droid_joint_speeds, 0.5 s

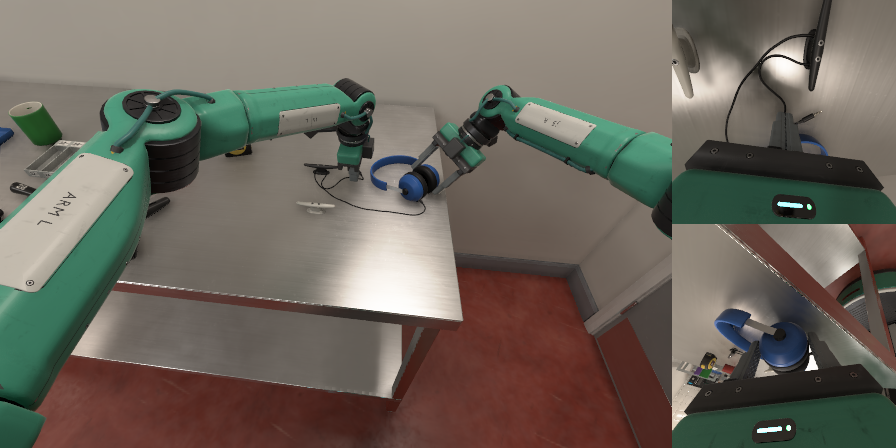R joints 83 33 -95 55 -54 72 -119, 748 -209 889, -7 58 -81, -74 -57 -34, 69. L joints 91 -1 -110 48 -79 68 -56, 767 -36 877, 14 -7 -99, 96 -22 15, 0. Torso joints 613. Camera 136 -1 1402, 67 1 -75, 1 -100 0

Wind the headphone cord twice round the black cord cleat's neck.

[0.00, 0.00, 0.00, 0.00, 0.00, 0.00, 0.00, 0.46, 0.01, 0.00, 0.00, 0.01, 0.01, 0.06, -0.10, 1.00, 0.000]
